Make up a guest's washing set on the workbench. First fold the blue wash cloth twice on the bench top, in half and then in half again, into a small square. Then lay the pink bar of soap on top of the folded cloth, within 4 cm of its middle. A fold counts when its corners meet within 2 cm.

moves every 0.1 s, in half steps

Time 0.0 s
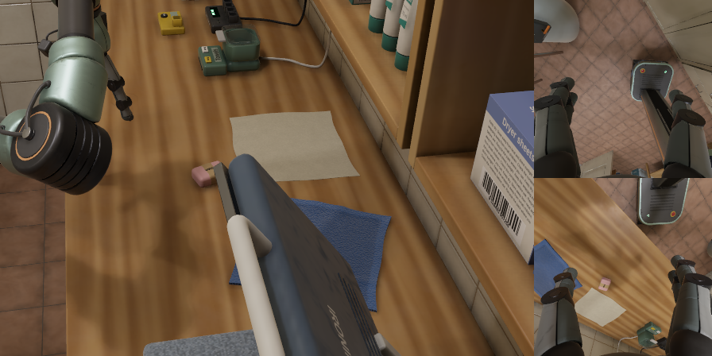C537 R433667524500600500417500556126t500425646i512574647m488574647e437643452 L297693634500600500583500444126t500575645i512426647m488426647e225619605

R498498498 L498498498
R498502498e500504500 L498502498
R498514498e500516500 L498514498e500516500
R498528498e500530500 L500530498e500530500
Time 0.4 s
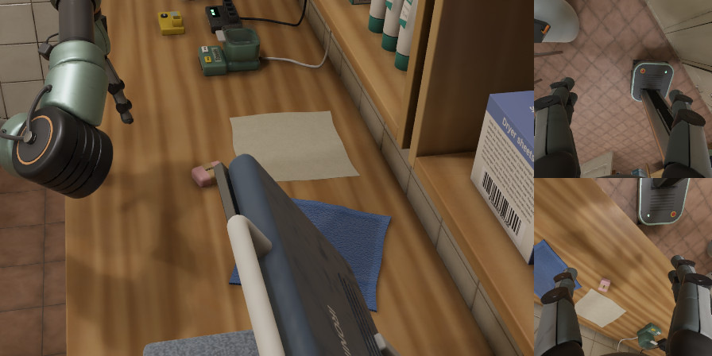C537 R433670524500600500417500556126t500425646i512574647m488574647e437645452 L297695634500600500583500444126t500575645i512426647m488426647e225620605

R500542498e512556508 L500542500e498544504
R500552498e534590524 L498552500e496556510
R500552498e526580518 L498550498e496556508
R500548498e508556506 L500546498e498548502
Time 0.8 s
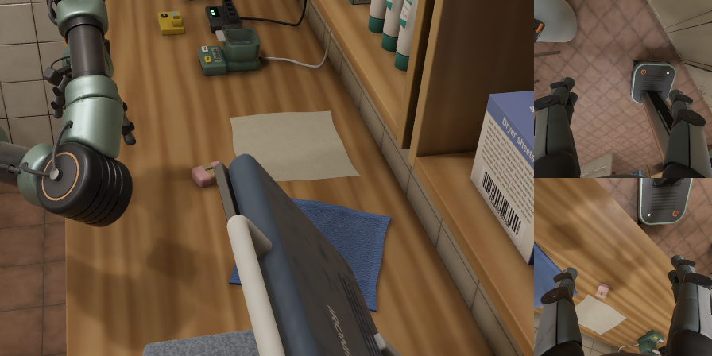C537 R433680524500600500417500556126t500425646i512574647m488574647e442660456 L297706634500600500583500444126t500575645i512426647m488426647e224631606

R498544496e500542500 L498544498e500544500
R496544496e500544500 L496544498e500546502
R498542498e500542500 L498542500e500544500
R498544498e500544500 L500542500e500544500
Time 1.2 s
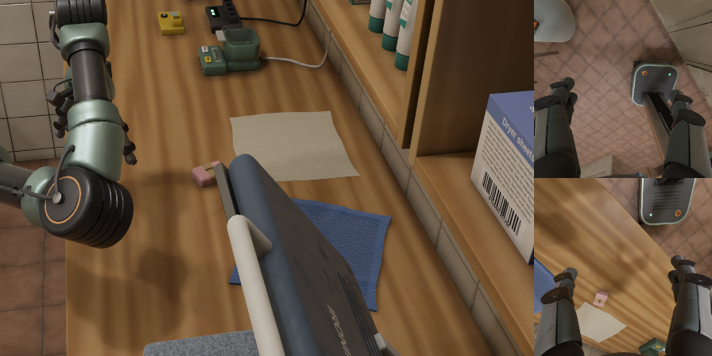C537 R433689524500600500417500556126t500425646i512574647m488574647e442669455 L297715634500600500583500444126t500575645i512426647m488426647e224641606

R500542498e500542500 L500540498e500542498
R498538498e488526490 L498536498e502536494
R498528498e464492476 L498528498e506526488
R498512498e470484480 L498512500e504512490
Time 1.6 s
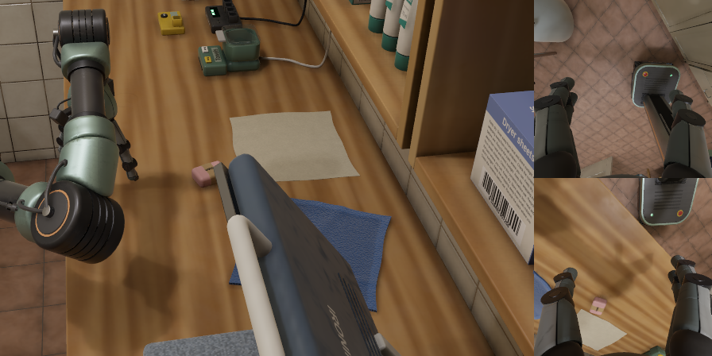C537 R433698524500600500417500556126t500425646i512574647m488574647e438674453 L297723634500600500583500444126t500575645i512426647m488426647e225648605

R498500498e490494494 L498502498
Re504502502
hold
hold
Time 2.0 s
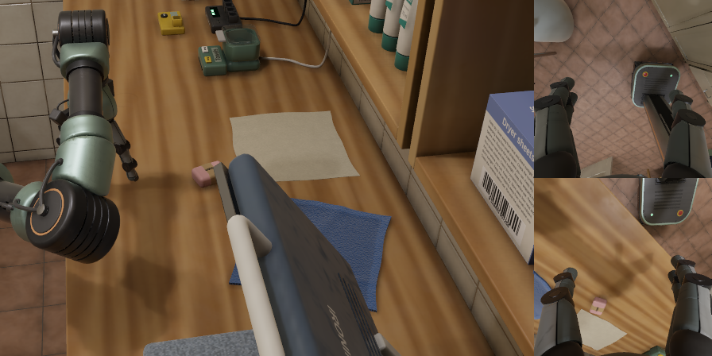C537 R433697524500600500417500556126t500425646i512574647m488574647e437673452 L297723634500600500583500444126t500575645i512426647m488426647e225649605

R508500500492490498500t500502500i500498500m500498500 L498500498
R520502502482478498500t500511500i500489500m500489500
R526502504478470498500t500512500i500488500m500488500
R532504506482464500500t500510499i500489499m500489499
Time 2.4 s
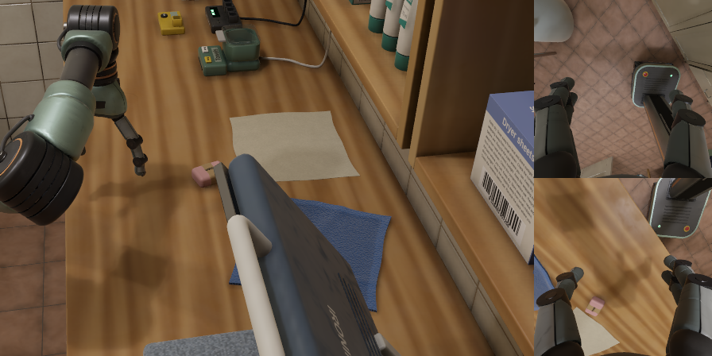C537 R437698524502599488409507541110t500436646i512562647m488562647e427655453 L297723634500600500583500444126t500575645i512426647m488426647e225649605

R544506504486458502500t500507499i500490499m500490499
R550508504494452504500t500506500i500489500m500489500
R552508502498448506500t500506500i500488500m500488500
R552508502498446508500t500506500i500487500m500487500
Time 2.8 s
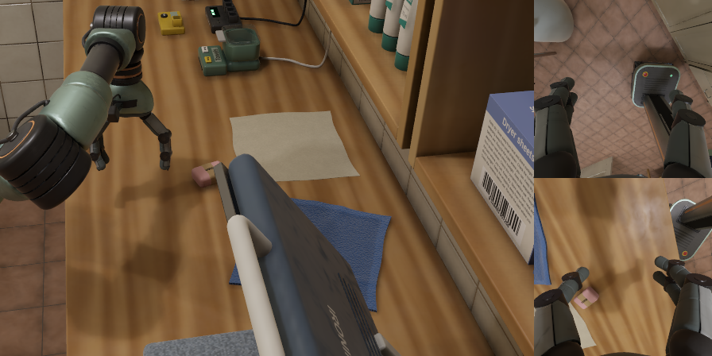C537 R448700525503599484400504507089t500444646i512549647m488549647e429652457 L297723634500600500583500444126t500575645i512426647m488426647e225649605

R554508504498446508500t500508500i500488500m500488500
R554506504500444508500t500508500i500488500m500488500
R556506504500442508500t500509500i500488500m500488500
R560508504500438508500t500509500i500488500m500488500
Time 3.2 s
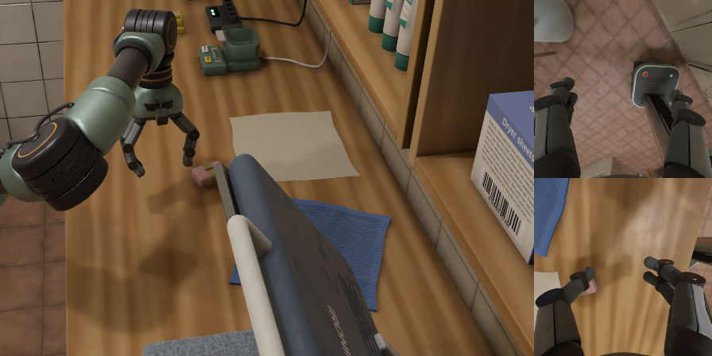C537 R460702526503599484406497466065t500453646i512535647m488535647e434655460 L297723634500600500583500444126t500575645i512426647m488426647e225649605

R562508504500438508500t500509500i500494500m500494500
R562508504502436510500t500509500i500495500m500495500
R562508504502434510500t500512500i500496500m500496500
R568510504502430508500t500512500
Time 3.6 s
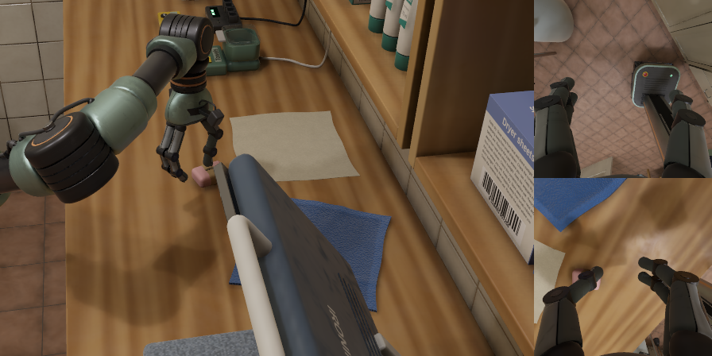C537 R474704528502599486433491427046t500465646i512528647m488528647e437655464 L297723634500600500583500444126t500575645i512426647m488426647e225649605

R570510504504428508500t500503499i500496499m500496499
R570508504504426508500t500509498i500491498m500491498
R574508504506424508500t500503500i500498500m500498500
R578510506506420508500t500508499i500496500m500496500
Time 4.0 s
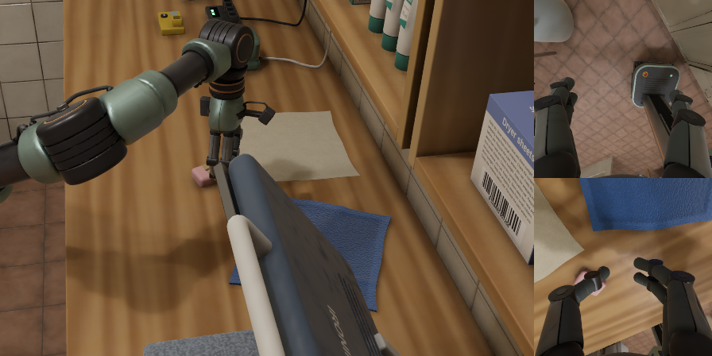C537 R488706529501599490473491404033t500473645i512523645m488523645e439652471 L297723634500600500583500444126t500575645i512426647m488426647e225649605

R578510506508418506500t500499501i500504501m500504501
R578510506510418504500
R574510504510422504500
R562508502508436502500
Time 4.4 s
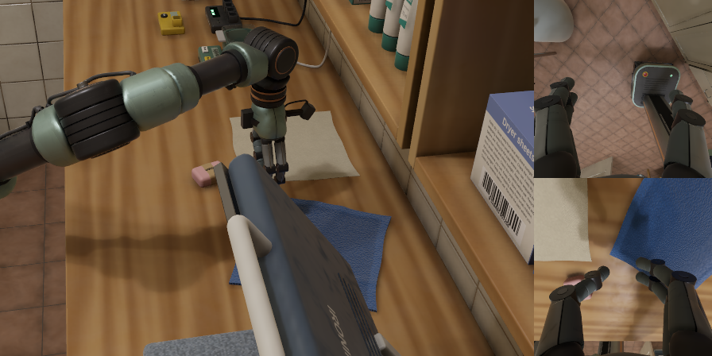C537 R506709530500600498536498407037t500472645i512526646m488526646e443651482 L297723634500600500583500444126t500575645i512426647m488426647e225649605

R542504502506454500500
R522500502504474498500i500501500m500501500
hold
hold
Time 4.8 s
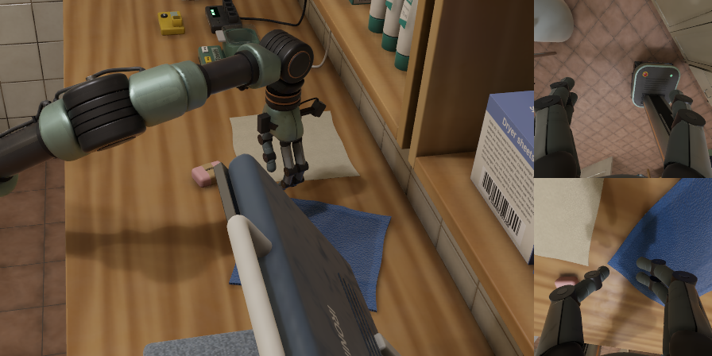C537 R511709531500600500551500414038t500472645i512527646m488527646e445651486 L297723634500600500583500444126t500575645i512426647m488426647e225649605

R496498498500500500500
R496502498
R490528496
R484554496
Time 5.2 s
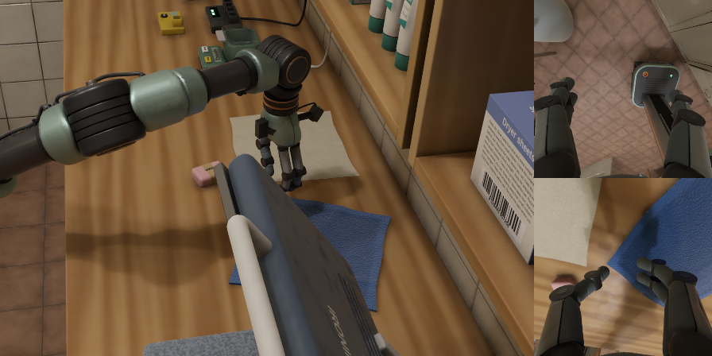C537 R510714531500600500551500414038t500472645i512527646m488527646e445652485 L297723634500600500583500444126t500575645i512426647m488426647e225649605

R486558496500498500500
R492546496
R494528498
R496518500
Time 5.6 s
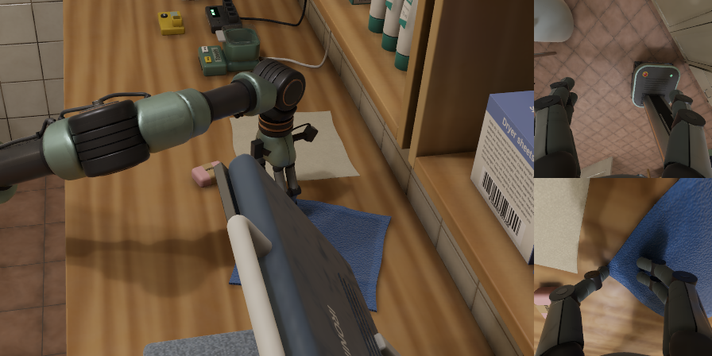C537 R508723530500600500551500414038t500472645i512527646m488527646e447657480 L297723634500600500583500444126t500575645i512426647m488426647e225649605

R498508500
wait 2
R498502498
hold
Rt500503500i500497500m500497500
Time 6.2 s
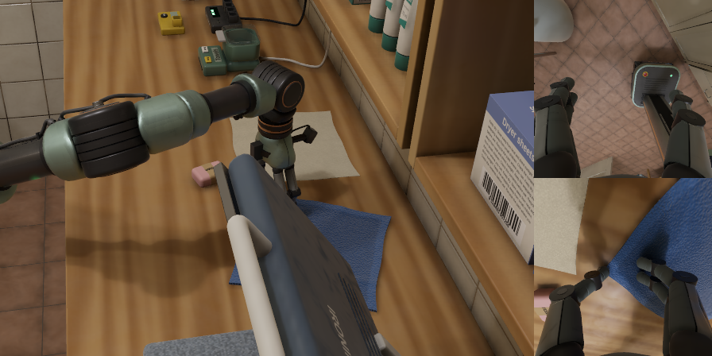C537 R508723530501600500551499414038t500472645i512527646m488527646e447658480 L297723634500600500583500444126t500575645i512426647m488426647e225649605

Rt500505500i500496500m500496500
R498504500i500496500
Rt500505500i500496500m500496500
Rt500505500i500496500m500496500
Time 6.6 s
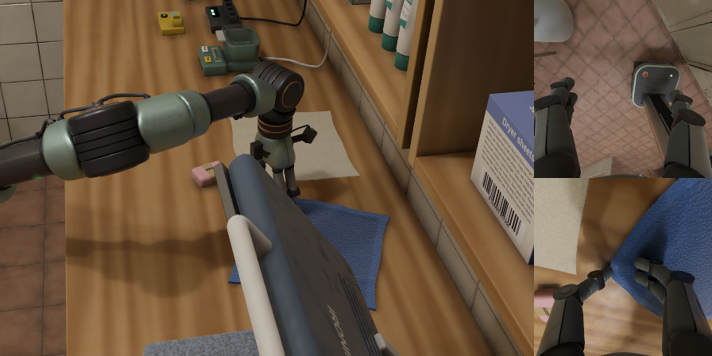C537 R508723530501600500551499414030t500477645i512524646m488524646e447658480 L297723634500600500583500444126t500575645i512426647m488426647e225649605

Rt500505500i500496500m500496500
R498504498t500505500i500496500m500496500
Rt500505500i500496500m500496500
Rt500505500i500496500
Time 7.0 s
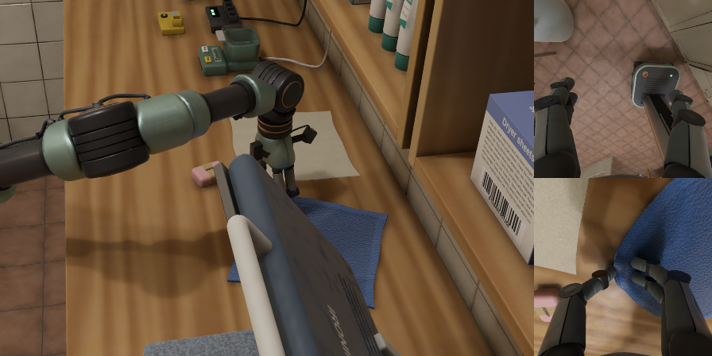C537 R508723530501600500551499414019t500483645i512519646m488519646e447658480 L297723634500600500583500444126t500575645i512426647m488426647e225649605

Rt500505500i500496500m500496500
Rt500505500i500496500
Rt500504500i500496500m500496500
Rt500504500i500496500
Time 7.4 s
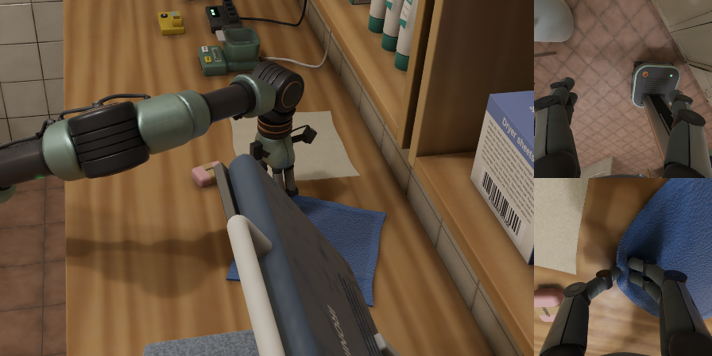C537 R508723530501600500551499414010t500489645i512515646m488516646e447658480 L297723634500600500583500444126t500575645i512426647m488426647e225649605

Rt500504500i500496500m500497500
Rt500504501i500496501m500497501
Rt500504501i500496501m500497501
Rt500505500i500495500m500496500
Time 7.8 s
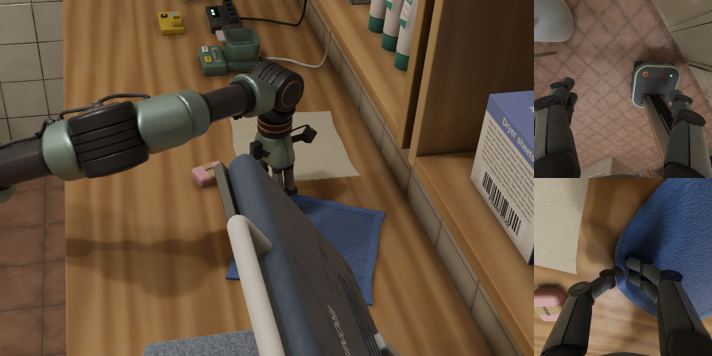C537 R508723530501600500551499414004t500492646i512512647m488513647e447658480 L297723634500600500583500444126t500575645i512426647m488426647e225649605

R500500498t500506500i500494500m500495500
R500492498t500502499i500493499m500494500
R500484498i500493499
R502474498500496500500i500496498m500493499
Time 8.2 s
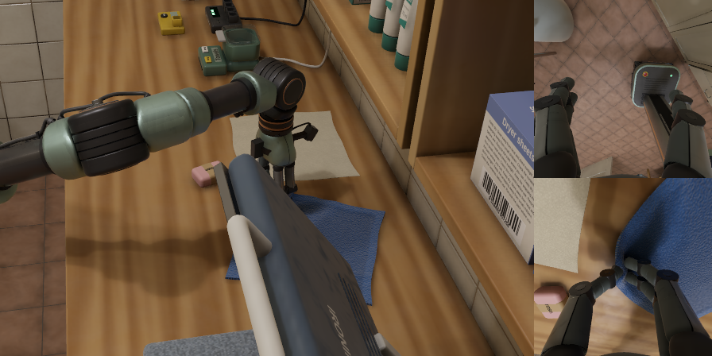C537 R508721530500600500552500414001t500491647i512510648m488510648e446657480 L297723634500600500583500444126t500575645i512426647m488426647e225649605

R512462492500486500500m500493499
R522456488500474500500i500498499m500493499
R532456484500468500500m500492499
R538460482500466500500t500505498i500497499m500496498
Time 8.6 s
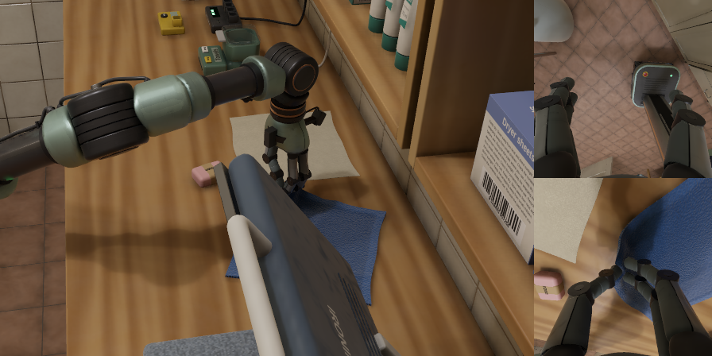C537 R514713528500600500567500426001t500490647i512510647m488507648e446654485 L297723634500600500583500444126t500575645i512426647m488426647e225649605

R544466482500468498500t500510496i500493498m500493497
R546474484500472496500t500514494i500490496m500490495
R550478486500476494500t500515493i500490496m500489495
R552480486502478492500
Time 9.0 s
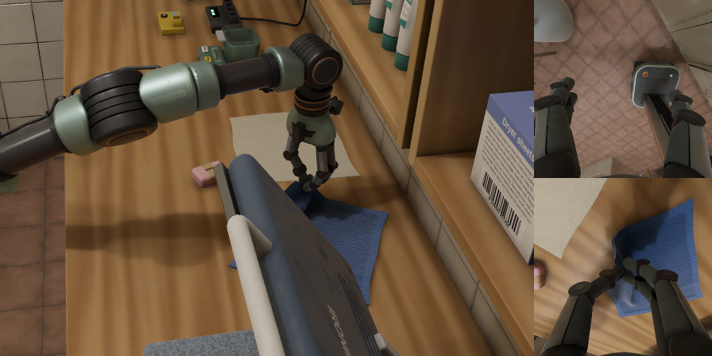C537 R525708525503600500580498440000t500491647i512508647m488507648e448654495 L297723634500600500583500444126t500575645i512426647m488426647e225649605

R544486490502482494500
R532492492500488494500
R516496496498494496500
hold
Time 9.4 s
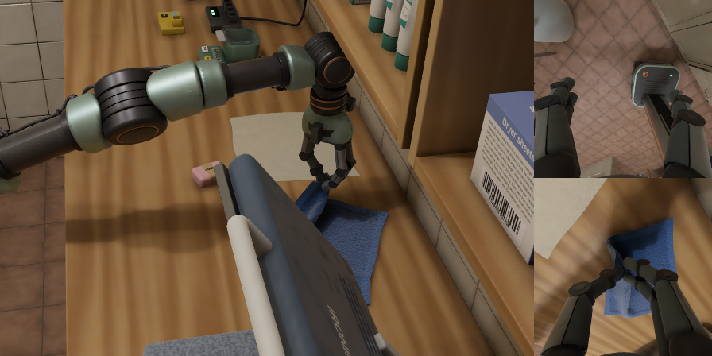C537 R531706524506600501584496446000t500492647i512508647m488507648e451658502 L298723634500600500583500444126t500575645i512426647m488426647e225649605

hold
hold
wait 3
R496496498
hold
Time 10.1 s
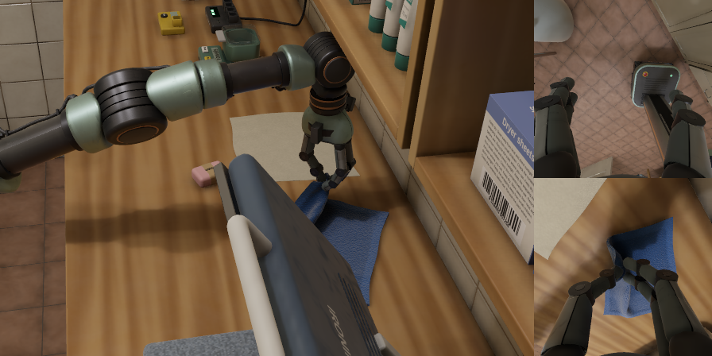C537 R531706523506600501584496447000t500492647i512508647m488507648e451658502 L297723634500600500583500444126t500575645i512426647m488426647e225649605

hold
hold
R520504492504488492500
R540512488504478484500
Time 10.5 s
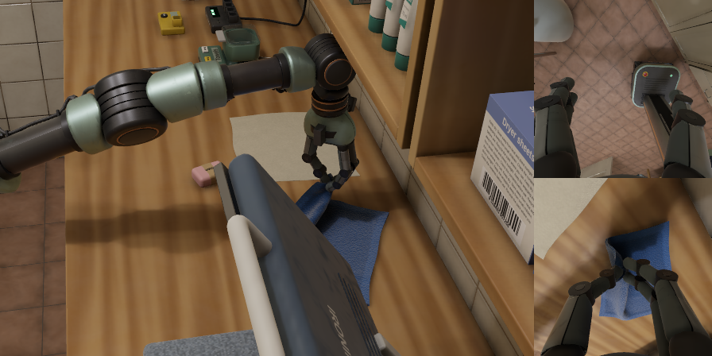C537 R534707523509600503587493451000t500492647i512508647m488507648e451659502 L297723634500600500583500444126t500575645i512426647m488426647e225649605

R546518486500474482500
R542520490492476484500
R538526492484476484500
R534532494480476484500
